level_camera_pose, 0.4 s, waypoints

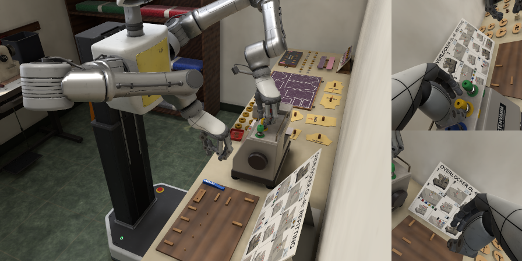R 35 603 782, 0 100 0, 90 0 -43, 24, tips 15 31 134, 25 71 135, 7 71 135, -11 43 71. L 222 624 1002, 1 100 0, -35 0 94, 30, tips 15 -29 134, 26 -74 135, 7 -76 134, -11 -44 68. Base. Camera 894, -2 55 83, 100 4 0
R509651445500600500590500457024t500500500i500500500m500500500r500500500 L555656501501600500465500594030t500500500i500500500m500500500r500500500 B500500500

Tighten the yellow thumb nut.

R509651446500600500590500457024t500499500i500501500r500500499 L556656501500600500465500594026t500499500i500501500m500504501r500501503
